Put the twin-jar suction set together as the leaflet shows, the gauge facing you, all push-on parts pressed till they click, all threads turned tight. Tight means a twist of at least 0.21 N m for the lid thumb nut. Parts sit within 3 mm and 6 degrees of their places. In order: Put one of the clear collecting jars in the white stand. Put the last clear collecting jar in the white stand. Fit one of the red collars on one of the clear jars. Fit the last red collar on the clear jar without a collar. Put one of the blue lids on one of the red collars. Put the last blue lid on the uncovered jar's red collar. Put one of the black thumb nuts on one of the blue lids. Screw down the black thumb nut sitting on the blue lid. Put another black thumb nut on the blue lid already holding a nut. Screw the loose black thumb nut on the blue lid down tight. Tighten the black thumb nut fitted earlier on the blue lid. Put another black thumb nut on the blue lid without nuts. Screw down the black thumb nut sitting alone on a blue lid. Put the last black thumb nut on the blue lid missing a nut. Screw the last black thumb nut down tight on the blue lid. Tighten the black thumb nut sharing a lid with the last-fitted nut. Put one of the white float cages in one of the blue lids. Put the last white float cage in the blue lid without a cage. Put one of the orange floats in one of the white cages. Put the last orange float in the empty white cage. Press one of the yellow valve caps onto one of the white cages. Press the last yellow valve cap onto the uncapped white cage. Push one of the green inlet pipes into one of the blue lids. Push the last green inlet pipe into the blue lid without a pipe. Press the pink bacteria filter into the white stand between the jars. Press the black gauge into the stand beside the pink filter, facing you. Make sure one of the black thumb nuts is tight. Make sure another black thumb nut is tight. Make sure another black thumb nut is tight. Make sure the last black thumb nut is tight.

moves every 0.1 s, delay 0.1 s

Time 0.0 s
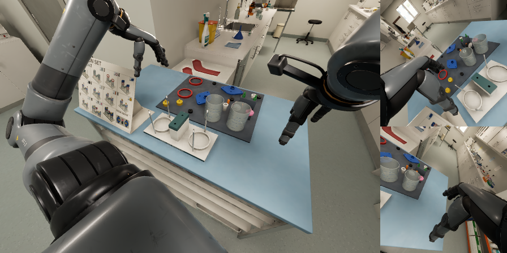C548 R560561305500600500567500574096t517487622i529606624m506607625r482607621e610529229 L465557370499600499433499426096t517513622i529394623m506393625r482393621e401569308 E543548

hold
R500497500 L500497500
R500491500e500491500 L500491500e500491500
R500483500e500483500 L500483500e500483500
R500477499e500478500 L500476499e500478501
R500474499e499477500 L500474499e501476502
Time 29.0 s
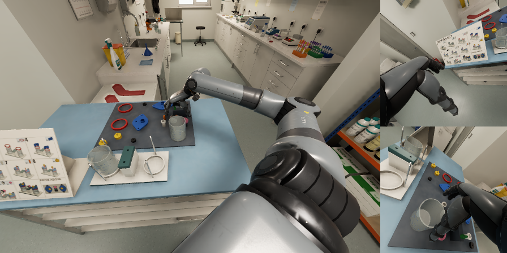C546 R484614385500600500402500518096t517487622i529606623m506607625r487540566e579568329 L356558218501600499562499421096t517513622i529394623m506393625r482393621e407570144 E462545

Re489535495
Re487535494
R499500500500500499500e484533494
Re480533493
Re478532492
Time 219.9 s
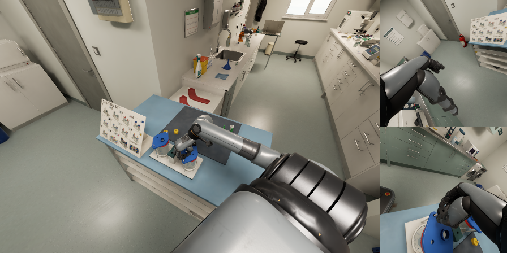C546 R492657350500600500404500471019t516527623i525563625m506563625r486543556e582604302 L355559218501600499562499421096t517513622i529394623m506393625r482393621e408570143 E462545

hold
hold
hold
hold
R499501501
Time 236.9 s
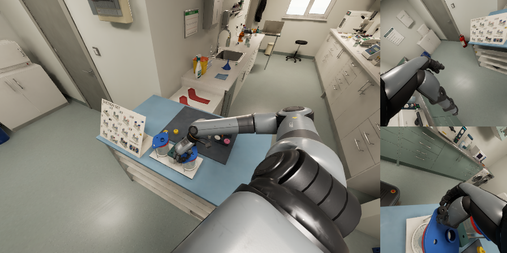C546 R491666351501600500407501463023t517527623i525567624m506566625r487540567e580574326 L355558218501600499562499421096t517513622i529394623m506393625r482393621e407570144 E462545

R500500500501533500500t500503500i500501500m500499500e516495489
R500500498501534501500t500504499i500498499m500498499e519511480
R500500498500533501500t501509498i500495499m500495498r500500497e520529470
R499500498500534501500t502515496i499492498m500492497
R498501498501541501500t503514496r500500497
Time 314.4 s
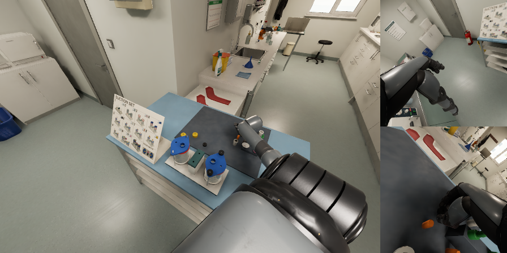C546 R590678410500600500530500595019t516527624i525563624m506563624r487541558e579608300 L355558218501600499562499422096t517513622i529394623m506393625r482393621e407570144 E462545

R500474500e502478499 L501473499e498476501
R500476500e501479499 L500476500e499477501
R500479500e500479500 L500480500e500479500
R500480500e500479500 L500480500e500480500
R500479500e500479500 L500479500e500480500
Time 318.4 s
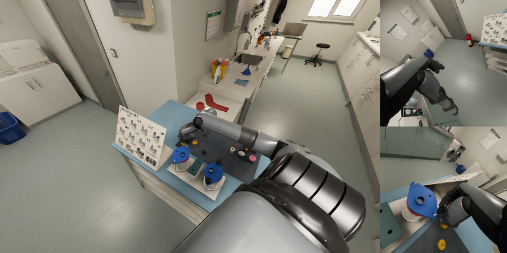C546 R495657376500600501401500513019t517528624i525563625m506563624r486543556e580597312 L355558218501600499562499421096t517513622i529394623m506393625r482393621e407570145 E462545

R499505500
R500505500
R500505500
R500506500
R500506500
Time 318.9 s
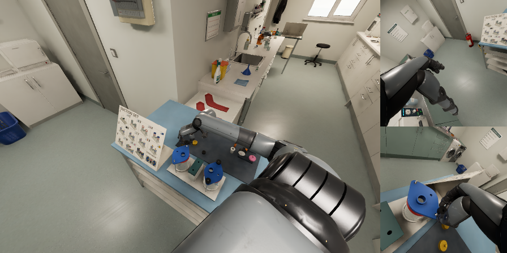C546 R494660376500600500401500513019t517528624i525563625m506563624r486543556e579598312 L355558218501600499562499421096t517513622i529394623m506393625r482393621e407570144 E462545

R500506500
R500505500
R500505500
R500505500
R500506500
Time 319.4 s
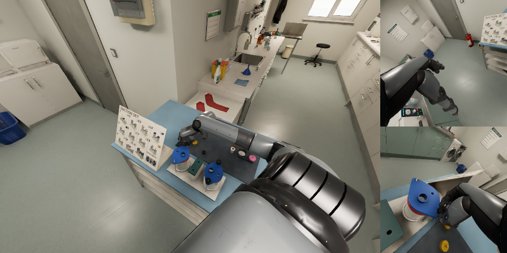C546 R494663376500600500401500513019t517528624i525563625m506563624r486543556e578599312 L355558218501600499562499421096t517513622i529394623m506393625r482393621e407570144 E462545

R500505500t501516495
R500505500
R500505500
hold
R500500500
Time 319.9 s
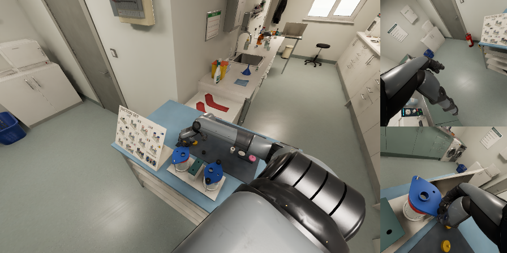C546 R494666376500600500401500513019t517527623i525563625m506562624r486543556e577600312 L355558218501600499562499421096t517513622i529394623m506393625r482393621e407570145 E462545

hold
hold
hold
hold
hold
R500501500500506500500
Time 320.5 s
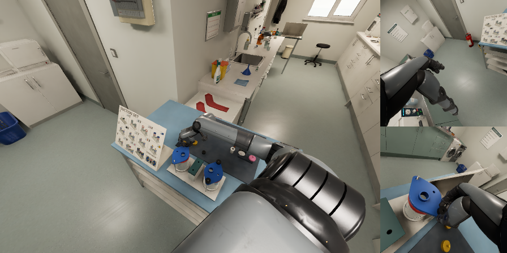C546 R494666376500600500401500513019t517527623i525563625m506562624r486543556e577600312 L355558218501600499562499421096t517513622i529394623m506393625r482393621e407570145 E462545

R501501500500514500500
R501502500501529500500
R501502500501542499500e498527466
R500502500500549500500
R500502500500551500500
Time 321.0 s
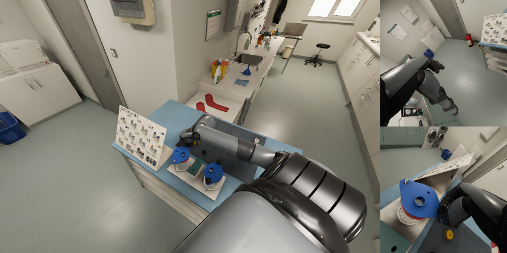C546 R495666376501600500414500551019t516528623i525563625m506562624r486543556e579606303 L355558218501600499562499421096t517513622i529394623m506393625r482393621e407570145 E462545

R500502500501551500500
R500502500501551500500
R500502500500551499500
R500502500500551499500
R500502500500551499500e451508500
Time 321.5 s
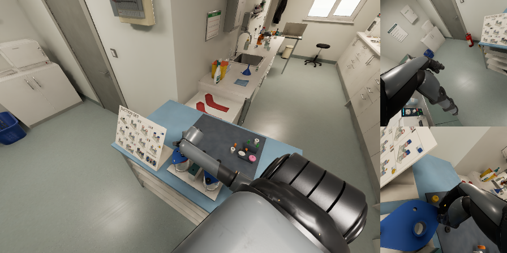C546 R495666376500600500491500600019t516528623i525563625m506562624r486543556e558624286 L355558218501600499562499421096t517513622i529394623m506393625r482393621e407570145 E462545

R500502499500551499500e461500515
R500502499500551499500e467494526
R500501500500548500500e470491528
R500501500500530500500
R500501499500511499500
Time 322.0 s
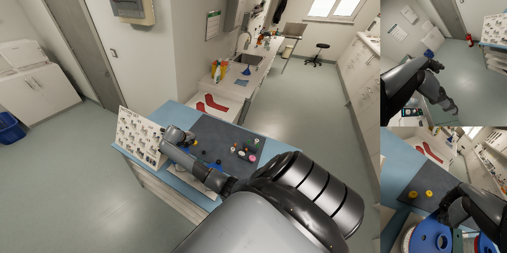C546 R495666376500600501575500566018t516528623i525563625m506563624r486543556e537623293 L355558218500600499562499421096t517513622i529394623m506393625r482393621e407570144 E462545

hold
Rt503515496
R500501500499499500500t502511498i500493498m500494498
R500500500499498500500t501504499i500498499m500498499
R500500500499493501500t499500500i500501500m500501500
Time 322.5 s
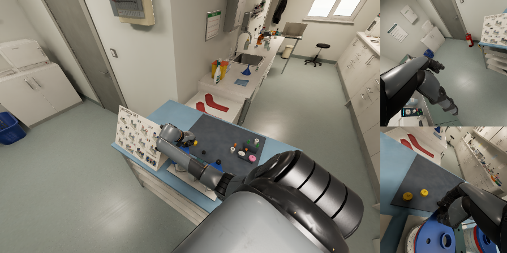C546 R495666376500600500581499559019t516528623i525563625m506563624r486543556e535623294 L355558218501600499562499421096t517513622i529394623m506393625r482393621e407570144 E462545

R499500500499475501500t500499500i500501500
R499500500499457501500t500498500i500502500m500502500e547501494
R500500500500449501500t500498500i500502500m500502500
R501500500500447501500t500495500i501506500m500506500r500499502
R501500500500447501500r500499505e555484503
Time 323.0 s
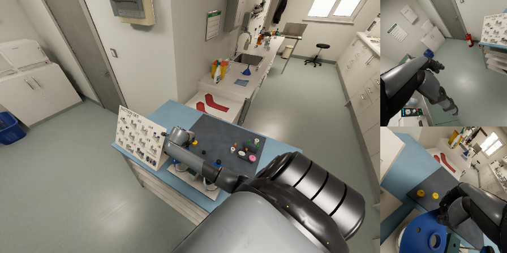C546 R495666376500600499538501593024t516525623i525566625m506566625r486543556e552623292 L355558218501600499562499421096t517513622i529394623m506393625r482393621e407570145 E462545

R500499500500447501500t500498500r500499505
R500499500500448501500t501500500r500499505
R500499501500448501500r500499505e542460528
R501499501500450502500r500499505
R501498502499453502500
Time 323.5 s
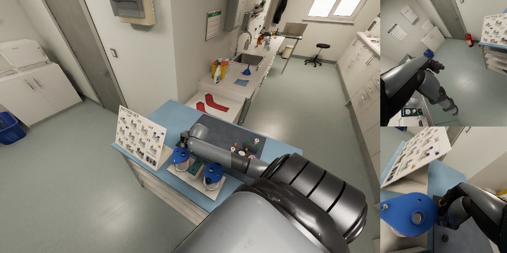C546 R495666375501600499442501582032t517522623i526571625m506571625r487541563e578609300 L355558218501600499562499421096t517513622i529394623m506393625r482393621e407570145 E462545

R502499502499456501500
R502498503500458501500e496467533
R501498503500458501500
R499498501499455501500
R498497500499456501500
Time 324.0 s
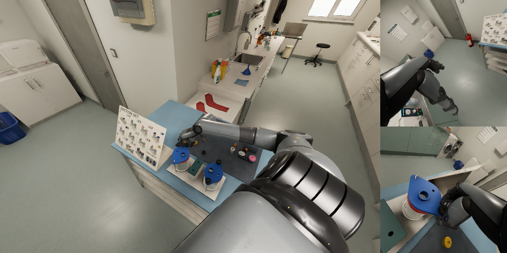C546 R495667376501600500401501512032t517522623i526571625m506571625r487541567e581590318 L355558218500600499562499421096t517513622i529394623m506393625r482393621e407570144 E462545

R498497500499471501500
hold
hold
R500498500499500500500
hold
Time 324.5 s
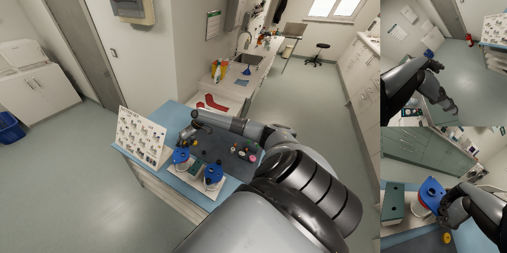C546 R495666375500600499405499469032t517522623i526571625m506571625r487541567e572590323 L355559218501600499562499421096t517513622i529394623m506393625r482393621e407570144 E462545

hold
R499500501501501499500t500502500i500496500m500497500
R500500501501502499500t500505500i499494500m500495500
R501500500501503500500i499494500m500495500
R501500500501507500500t500504500i499494500m500495500
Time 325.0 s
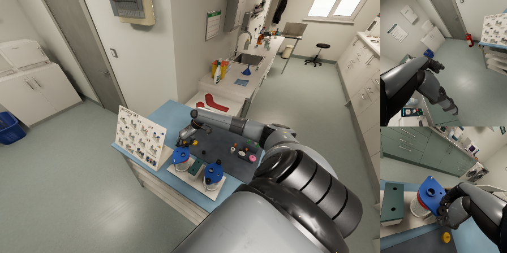C546 R495666376500600500404500471028t517524623i525568625m506569625r487541567e572590323 L355558218501600499562499421096t517513622i529394623m506393625r482393621e407570144 E462545

R501500500500523500500t500499500i500498500m500495500
R501501500500539500500m500495500e525501482
R500501500501545500500t500501500i500496499m500499500e523511474
R500501500501545500500t500508498i499493498m500497498r500500499
R500501500500545501500t501514497i499491497m500495497r500500497e506531466
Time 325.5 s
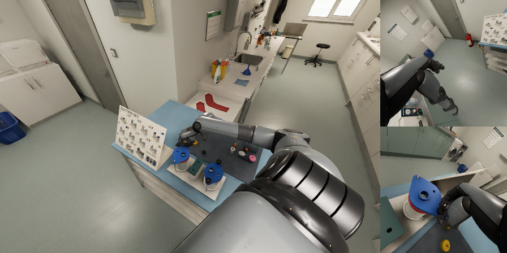C546 R495666376501600500402501520022t517525623i525565625m506563625r487541567e581591317 L355558218501600499562499421096t517513622i529394623m506393625r482393621e407570145 E462545

R500500500501546501500t502516496i499490497m500493497
R500500500501548500500r500500497
R500500501501551500500i499490497r500500497
R500500500501553500500
R500500500501553499500r500500497
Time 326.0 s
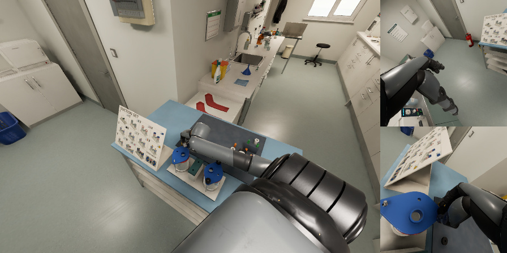C546 R495666376500600499454501589019t516527623i525563625m506562624r487541563e575612297 L355558218501600499562499421096t517513622i529394623m506393625r482393621e407570144 E462545

R500500501501553499500
R500500501501553499500r500500497
R500500500500553499500e444509504
R500500500500553499500
R499499500500547499500r500501498e453496514
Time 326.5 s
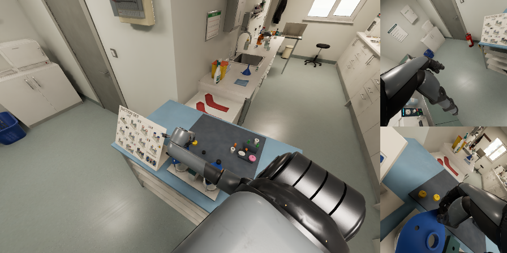C546 R495666376499600500549500587019t516527623i525563625m506562624r487541559e548624291 L355558218500600499562499421096t517513622i529394623m506393625r482393621e407570145 E462545

R499499499500527499500
hold
Rr500501499
Ri499491498
Rt503510497i499493498m500496498r500501500
